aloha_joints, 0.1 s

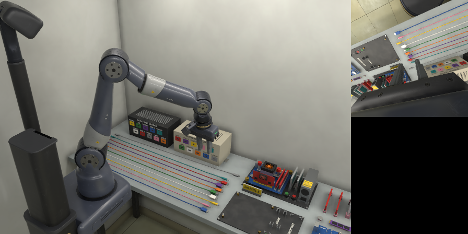R joints 52 24 89 7 62 -51, 352 -334 1066, 16 -1 -99, 8 100 0, 32. Torso joints 543. Base. Camera -652 -841 1825, 74 47 -48, 54 -84 -1
[0.910, 0.418, 1.546, 0.130, 1.074, -0.890, 0.29, 0.543, 0.000, 0.000, 0.000]

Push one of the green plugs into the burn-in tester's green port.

[0.854, 0.466, 1.559, 0.169, 0.975, -0.845, 0.22, 0.543, 0.000, 0.000, 0.000]
